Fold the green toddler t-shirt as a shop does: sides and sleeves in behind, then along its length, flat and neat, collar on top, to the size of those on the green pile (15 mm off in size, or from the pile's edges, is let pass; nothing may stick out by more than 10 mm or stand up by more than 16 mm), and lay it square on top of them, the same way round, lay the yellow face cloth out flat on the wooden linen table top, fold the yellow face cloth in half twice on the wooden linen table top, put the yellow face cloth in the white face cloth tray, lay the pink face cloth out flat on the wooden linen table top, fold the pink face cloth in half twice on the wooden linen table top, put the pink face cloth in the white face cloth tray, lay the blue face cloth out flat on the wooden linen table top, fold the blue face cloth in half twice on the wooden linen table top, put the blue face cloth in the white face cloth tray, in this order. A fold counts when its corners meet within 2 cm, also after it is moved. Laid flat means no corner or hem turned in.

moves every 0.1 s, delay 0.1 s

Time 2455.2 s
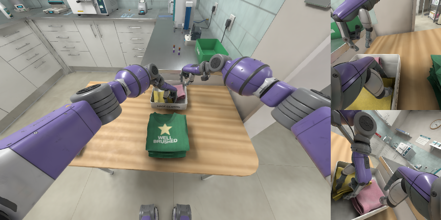C551 R522598381483597517432476569010t515529624i515565626m507543574r490540566e579551291 L503620361505596471413490451009t516470623i516437623m506457572r490460564e450554300 E500552

L501503496500507502500t500491498m500500497r500500497
L501502497t500494499i500505499m500500497r500500497
L499502498499501500500t500496500i500503500m500500497r500500497
Lt500499500i500501500m500500497r500499497
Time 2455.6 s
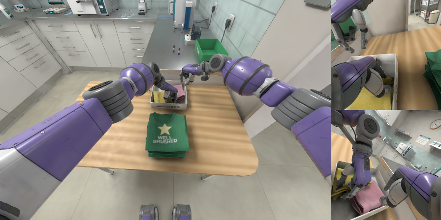C551 R522598381483597517432476569010t515529624i515565626m507543574r490540566e579551291 L502620360501596471410489458003t516466623i516440624m506457568r490460560e459551300 E500552

Li499500500m500500497
L500503500500500500500t499500500m500499499r500499500
Lt499501501i499500501m500499501r500500502
Lt499502501i500499501m500500503r500500503
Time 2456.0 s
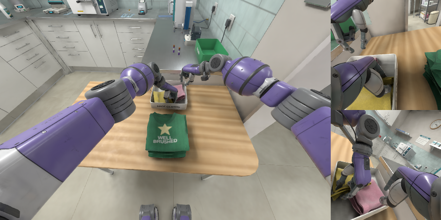C551 R522598381483597517432476569010t515529624i515565626m507543574r490540566e579551291 L503620360502596471410489459005t516467623i515438624m506456565r490459558e460551299 E500552

Lm500500504r500500503
Li500501500m500500504r500500503
Lm500500503
L500500500i500501500m500500502r500501502
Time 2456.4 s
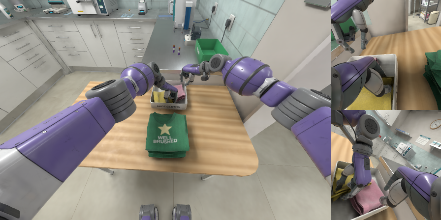C551 R522598381483597517432476569010t515529624i515565626m507543574r490540566e579551291 L503620360502596471410489459005t516467623i515437625m506456570r490459562e461551299 E500552

Lm500500502e505498500
hold
Lr500500501
Lm500500501
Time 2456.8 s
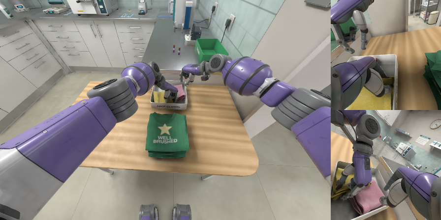C551 R522598381483597517432476569010t515529624i515565626m507543574r490540566e579551291 L503620360502596470410489459006t516468624i515437626m507456572r490460564e462550299 E500552

Lr500500501
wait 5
L500500500501501501500e496499502
L500499501504505506500e495494503
L501499502507509510500
L501500502509512513500
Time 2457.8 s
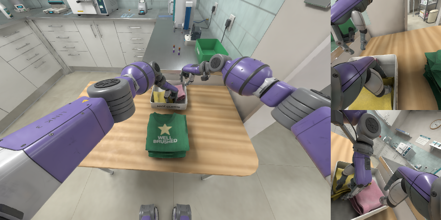C551 R522598381483597517432476569010t515529624i515565626m507543574r490540566e579551291 L503620360498596472409487461007t516468624i515437626m507457572r490460564e461549300 E500552

L502499501509512514500
L501498501509512514500
L501497501508510512500
L501498501505507507500
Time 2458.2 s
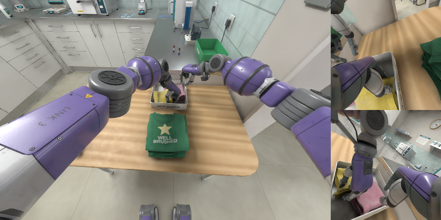C551 R522598381483597517432476569010t515529624i515565626m507543574r490540566e579551291 L502619361474596488407472475007t516469624i515437626m507457573r490460564e461544301 E500552

hold
hold
hold
hold
hold
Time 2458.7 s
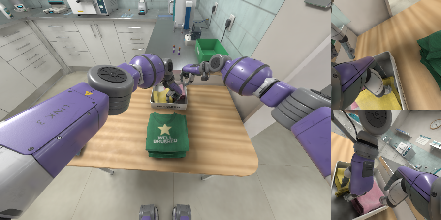C551 R522598381483597517432476569010t515529624i515565626m507543574r490540566e579551291 L502619362470595492408469478007t515469624i515437626m507457573r490460564e462543301 E500552

L499500499e492502501
L498499499t500502501i500498500m500500501r500500501e489502502
L497499500t500506501i500494500e492501501
L498498500t500508500i500493500m500500502r500500501e495500501
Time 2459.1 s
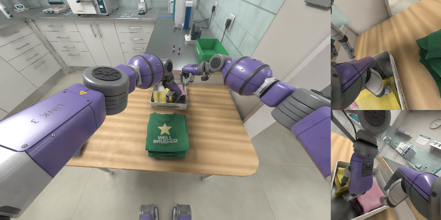C551 R522598381483597517432476569010t515529624i515565626m507543574r490540566e579551291 L502618361470595492407469478009t515470624i515436626m507457573r490460565e459544301 E500552

L498499500r500500501e495500499
L498500499e494501500
L498500500e497501499
Le499502499
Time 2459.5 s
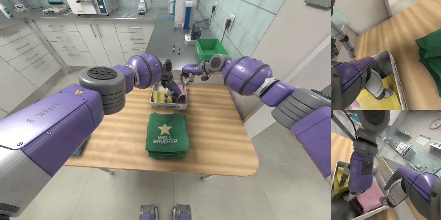C551 R522598381483597517432476569010t515529624i515565626m507543574r490540566e579551291 L501618361470595492407469478019t515477624i516430626m507457575r490460566e457544302 E500552

hold
hold
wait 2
L500501500
hold
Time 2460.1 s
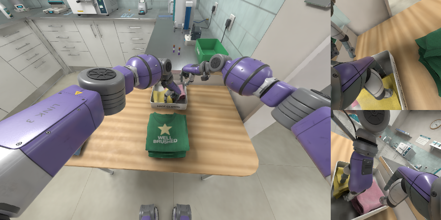C551 R522598381483597517432476569010t515529624i515565626m507543574r490540566e579551291 L501618361470595492408469478019t515477624i516430626m507457575r490460566e457545302 E500552

L499502500
hold
hold
L500501500
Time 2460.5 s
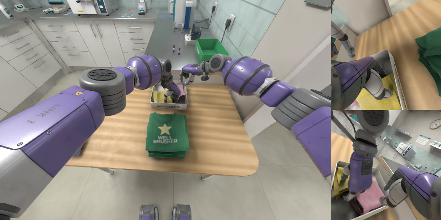C551 R522598381483597517432476569010t515529624i515565626m507543574r490540566e579551291 L501619361470595492407469478019t515477624i516430626m507457575r490460566e457545302 E500552

L500502500i499499500
L500502499
hold
L499501500
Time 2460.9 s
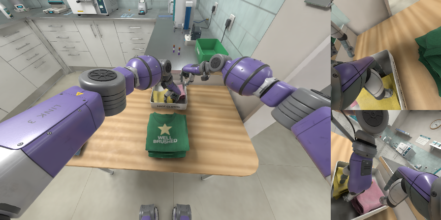C551 R522598381483597517432476569010t515529624i515565626m507543574r490540566e579551291 L501619361470595492407469478019t515477624i515430625m507457575r490460566e457545302 E500552

L499502500
Li500499500
hold
Li500498500
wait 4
L499502499
L499502498
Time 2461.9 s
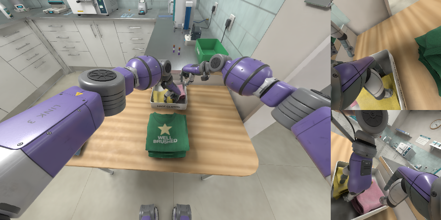C551 R522598381483597517432476569010t515529624i515565626m507543574r490540566e579551291 L501619361470595492407469478019t515477624i515430625m507457575r490460566e457545302 E500552

L499502497
L499502496
L499502496
L499502496i500498501
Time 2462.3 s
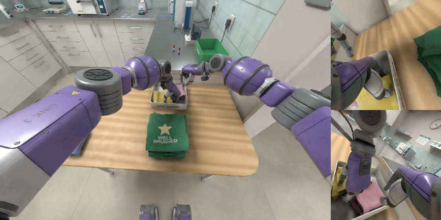C551 R522598381483597517432476569010t515529624i515565626m507543574r490540566e579551291 L500619360470595492407469478019t515477624i515430625m507457575r490460566e455545302 E500552

L499502496
L499502496500500501500
Li501498500
L500502498i501497500
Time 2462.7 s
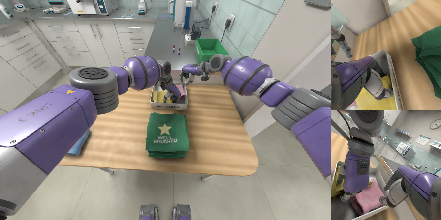C551 R522598381483597517432476569010t515529624i515565626m507543574r490540566e579551291 L500619359470595493408469477019t515477624i515430626m507457575r490460566e452544302 E500552

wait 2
Li500497501
Lt500497500i500502500m500500499
Lt500492499i500507499m500500497r500500497
hold
Lm500500497r500500497
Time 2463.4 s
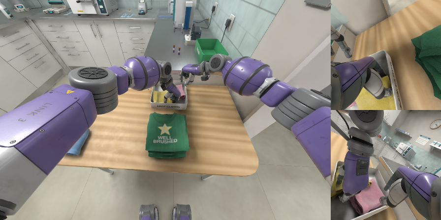C551 R522598381483597517432476569010t515529624i515565626m507543574r490540566e579551291 L500620359470595493408469478011t515472624i515435624m507457572r490460564e452544302 E500552

Lt500498500i500501500m500500497r500500497
L500500500t500500501i500499500m500500497
L500498500i500499501r500499499
L501495500m499500500
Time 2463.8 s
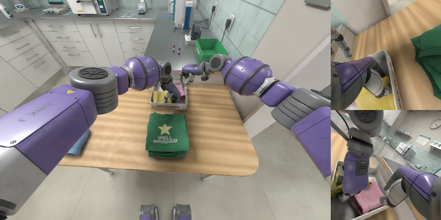C551 R522598381483597517432476569010t515529624i515565626m507543574r490540566e579551291 L500620359470595493408469478010t515471624i516435624m507456569r490460561e452544302 E500552

L503493501m500500502r500500502
L504491502i500501500
L506489502m500500502
L505488503m500500502r500500501
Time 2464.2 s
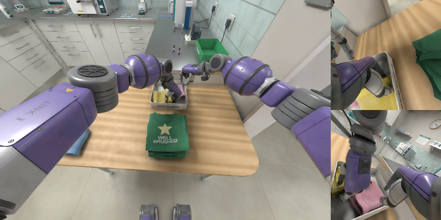C551 R522598381483597517432476569010t515529624i515565626m507543574r490540566e579551291 L502616359470595493408469478011t515471624i516435625m507457571r490459563e453543303 E500552

L500481504r500500501
L492474506500500499500t500505500i499495500m500500502r500500503
L488476506501498495500t500506500m500500502
L492489502501497494500
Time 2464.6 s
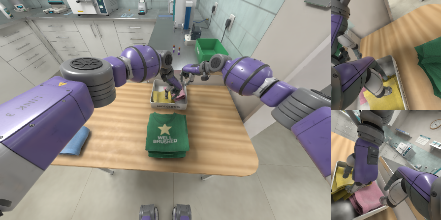C551 R522598381483597517432476569010t515529624i515565626m507543574r490540566e579551291 L500608361471595493407470477014t515473624i515432625m507457573r490460565e452539303 E500552

L496497500i500498500
L500500500500500499500t500501500
hold
hold
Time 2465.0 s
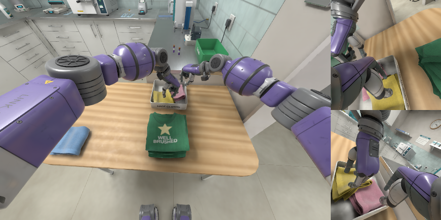C551 R522598381483597517432476569010t515529624i515565626m507543574r490540566e579551291 L499606362475597493407474475019t515477624i515429625m507457574r490459566e445538304 E500552

Ri500499500 L499499501
R500500500498498498500t500501500 L495492504
R499500500496496496500t499502500i500498500 L491486507
R498499500494495495500t500504499i501495499m500500499 L488485509501499498500
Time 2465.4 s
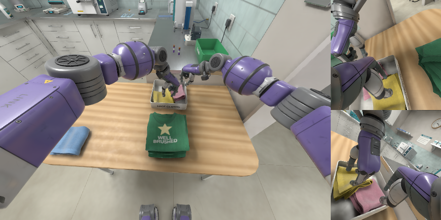C551 R522598381485598514429479568008t515530624i515564626m507543574r490540566e577551292 L497603363475597493407475475019t515477624i515429625m507457574r490459566e445537304 E500552

R498499499493494494500t500502500i500498500m499500500 L489490507501498496500t500499500
R498500497491493493500t500503499i500497499 L490492506503496493500i500501500
R497500495491492492500t501506498i501494498m500500498r500501498 L491495505504495491500i500502500
R495500493490491491500t500499500i500501500m501500500r500500501 L490497505504494489500t500495499i500504499
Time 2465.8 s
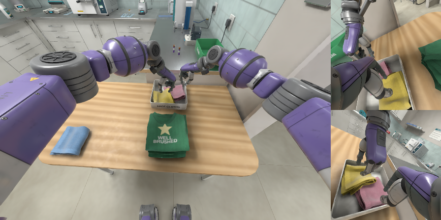C551 R521598379492600503423492563003t515533624i516560625m506543574r490540566e572548295 L494600366482598495406482471018t515476624i515430625m507457574r490459566e440536304 E500552

R494499491490491491500t500502500i500498500m500500499r499500500 L491498504504494488500t500498500i500502500
R494499489489490490500t499497501i499503501m500500501r500500501 L491498504505494487500t500497500i500502500
R494500487489490490500t500502501i500498501 L491498504505494487500t501494499i501506499m500500498r500500498
R492500486489490490500t500502501 L492499503505494487500t500499500i500501500m499500501r500501500
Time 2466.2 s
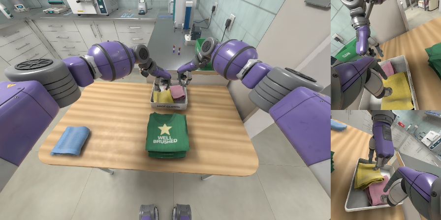C551 R520598375506599489415511552002t515534624i516559625m506543574r490540566e563543300 L491599368499600501407500463013t515473624i515433625m507457574r490459566e428539302 E500552

R492501485489491490500t500503499i500497499 L493499502505493487500t500496499i500504499m499500500r500500499e475509490
R492501484489491490500t500501500i501497500 L494500502505493487500t499502501i499498501m500500502r500500501e477510489
R490501483490491491500t500502499i501497499 L494499502505494487500t500499500i500501500m500499500e479512489
R485508480493494494500t500507498i501492498m500500498r500500498 L495500500504495488500t500502501i500499501m500499501
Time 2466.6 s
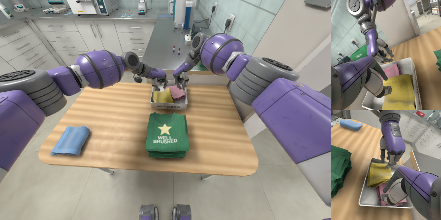C551 R517598368521595476412529537000t515536624i516556625m506543574r490540566e550539303 L489599369517598509413519455010t515471624i515435625m506457574r490460565e418543298 E500552

R480515478t500500501i499500500m500500501r499500500 L496500500504494489500t500497499i500503499m500499500
R482522479t500499500i499500500m500500501 L498500500504494489500t500501500i500501500
R484526482t501505498i501494498m500500499r500500499 L499501500503495490500t500501500i500499500
R489526489t500501500i500501500m500501500r500500501 L498501500503497492500t500497500i500503500
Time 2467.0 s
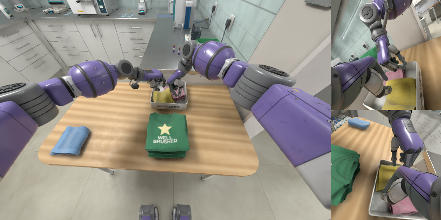C551 R509606359526593473412534533000t515539623i517552624m506543574r490540565e551545302 L488598369533593517422536449010t515471624i516435625m506456574r490460566e410550292 E500552

R493523494t500505499i500497499m500500499r500500499 L499500500503497494500t500500501i499500500
R497515497t500501500i500499500m500500497r500500498 L500501499502498496500t500497499i500503499m500501500
Rt500506498i501494498 Lt500502500i500499500
Rt500501500i500499500m500500497r500500497
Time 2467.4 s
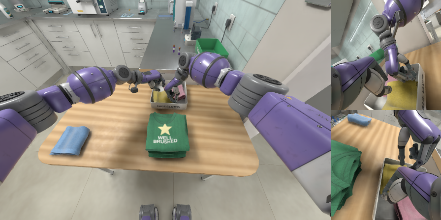C551 R507612357526593472412534533000t515540623i517552625m506544572r490540564e551548301 L488598369538590520426542448007t515469624i515437625m506456574r490460566e409552290 E500552

R500500501t500498501i500503501m500500503r500500503
hold
hold
R500500500
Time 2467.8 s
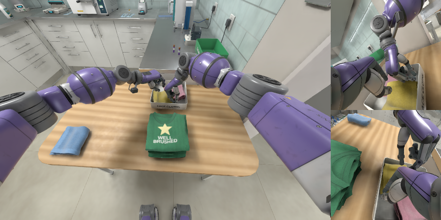C551 R507612357526593472412534533000t515538624i517555625m506544573r490540566e551548301 L488598369538590520426542448009t515471624i516436625m506457574r490460566e409552290 E500552

R500502501
R499505501
R499506501
R499506501
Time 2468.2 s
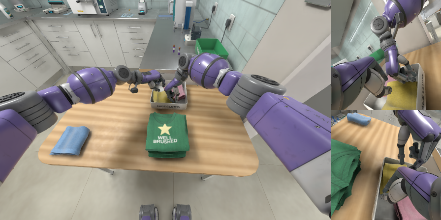C551 R507614357526593472412534533000t515538624i517555625m506544574r490540566e549549301 L488598369538590520426542448009t515471624i516436625m506457574r490460566e409552290 E500552

R500506501
R500506501
R500506500
R499506500
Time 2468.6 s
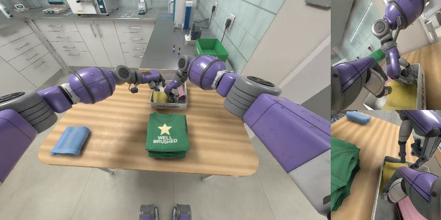C551 R507616358526593472412534533000t515538624i517555625m506544574r490540566e548549301 L488598369538590520426542448009t515471624i516436625m506457574r490460566e409552290 E500552

R500506500
R500505500
hold
Ri499501500
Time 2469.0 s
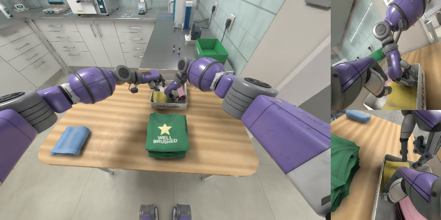C551 R507618358525593472412534533000t515538624i517555625m506544574r490540566e547550301 L488598369538590520426542448009t515471624i516436625m506457574r490460566e409552290 E500552

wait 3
R500501499r501500500
R500502499
R501502499
R500502500
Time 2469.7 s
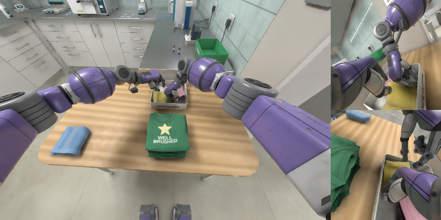C551 R507618358526593473412534533000t515538624i516555625m506544574r490540566e547551301 L488598369538590520426542448009t515471624i516436625m506457574r490460566e409552290 E500552

R500502500r500499500
R500502499
hold
Rr499500500
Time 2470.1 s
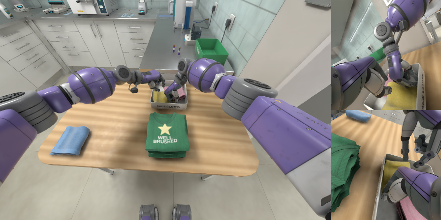C551 R507619357525593473412534533000t515538624i516555625m506544574r491540566e547551300 L488598369538590520426542448009t515471624i516436625m506457574r490460566e409552290 E500552

R501502500i500501501
hold
hold
R500501499
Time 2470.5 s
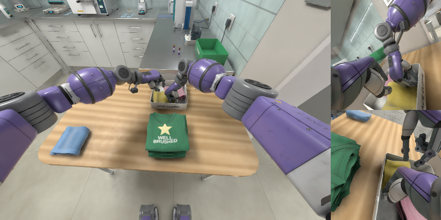C551 R507619357525593473412534533000t515538624i516555626m506544574r490540566e547551300 L488598369538590520426542448009t515471624i516436625m506457574r490460566e409552290 E500552

Ri499501500m500500501r500501499
hold
Rr500501500
hold
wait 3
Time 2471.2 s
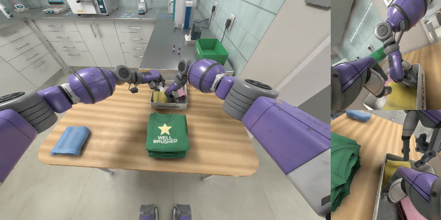C551 R507619357525593473412534533000t515538624i516555626m506544574r490541566e548551300 L488598369538590520426542448009t515471624i516436625m506457574r490460566e409552290 E500552

Rm500500499
Rr500499500
R500502500
R501502500i500502499r501499501
R501502501
R502502502m500500501
R502502503i499502501
